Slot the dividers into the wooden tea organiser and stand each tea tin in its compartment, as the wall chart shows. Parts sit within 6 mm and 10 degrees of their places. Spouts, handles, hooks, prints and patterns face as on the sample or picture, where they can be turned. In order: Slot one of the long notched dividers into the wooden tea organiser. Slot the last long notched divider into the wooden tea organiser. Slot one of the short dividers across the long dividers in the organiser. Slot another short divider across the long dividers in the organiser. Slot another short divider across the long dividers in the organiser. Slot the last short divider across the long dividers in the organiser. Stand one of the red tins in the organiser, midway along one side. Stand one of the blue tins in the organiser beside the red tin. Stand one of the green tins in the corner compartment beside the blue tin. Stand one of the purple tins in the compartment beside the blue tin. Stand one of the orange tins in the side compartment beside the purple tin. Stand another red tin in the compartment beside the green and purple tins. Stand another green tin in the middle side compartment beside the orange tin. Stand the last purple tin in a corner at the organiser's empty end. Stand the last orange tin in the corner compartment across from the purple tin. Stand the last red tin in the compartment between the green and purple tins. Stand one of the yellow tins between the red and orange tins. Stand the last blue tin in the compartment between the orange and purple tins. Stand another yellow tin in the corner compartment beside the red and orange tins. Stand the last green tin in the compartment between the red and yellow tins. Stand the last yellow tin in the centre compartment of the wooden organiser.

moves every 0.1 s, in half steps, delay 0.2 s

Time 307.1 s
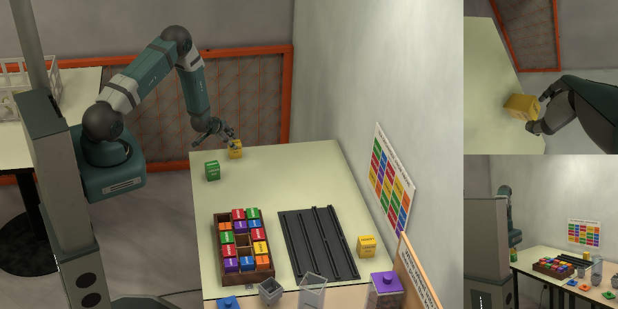C537 R499820701562578503494500600032t515514625i515579625m506544574e458691652

hold
Rt500505500i500495500
hold
Rt500505500i500495500
Rt500504500i500495500
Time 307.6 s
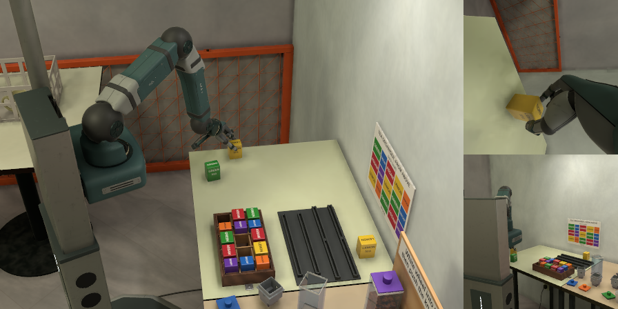C537 R499820701562578503494500600027t515517625i515575625m506544574e458692652

Rt500504500
Rt500504500i500496500
Rt500503499i500498499
Rt501505499i501495499m500500497
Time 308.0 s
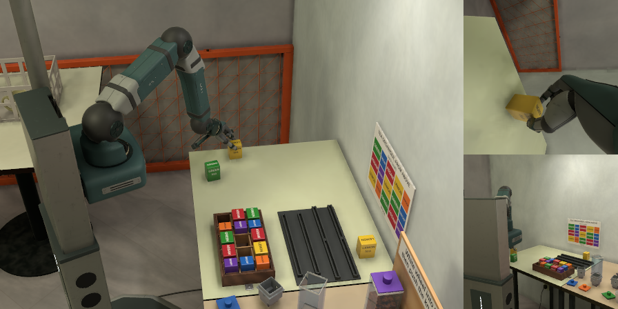C537 R499820701562578503494500600023t515520625i515573625m506544574e458692652

hold
Rt500505499i500494499m500500497
Rm500500497
Rm500500497
Rm500500497
